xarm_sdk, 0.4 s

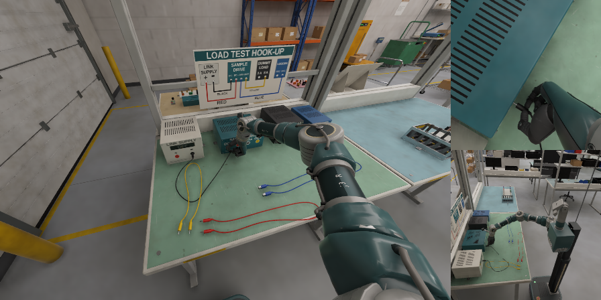R 709 -209 43, 21 71 -67, 5 -70 -71, 0, tips 19 36 106, 19 57 108, 7 45 63, -10 43 56, -22 42 50. Base. Head -16 42. Camera 135 -27 606, 71 -20 -67, -27 -96 0
arm.set_servo_cartesian([709.4, -209.0, 42.7, -133.3, -10.7, -6.7])
arm.set_gripper_position(2)
arm.move_thumb(19.3, 35.7, 106.4)
arm.move_index(19.0, 56.7, 107.8)
arm.move_middle(6.7, 45.2, 62.6)
arm.move_ring(-10.2, 43.2, 55.9)
arm.move_little(-22.1, 41.7, 50.4)
base.move(0.0, 0.0, 0.0)
head.move(-15.8, 42.1)

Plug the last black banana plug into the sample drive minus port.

arm.set_servo_cartesian([712.4, -208.7, 42.7, -133.3, -10.8, -6.8])
arm.set_gripper_position(0)
arm.move_thumb(20.1, 44.7, 102.3)
arm.move_index(20.0, 47.7, 101.8)
arm.move_middle(6.7, 44.4, 63.4)
arm.move_ring(-10.6, 42.7, 55.5)
arm.move_little(-21.8, 41.7, 50.3)
base.move(-0.1, 0.0, 0.0)
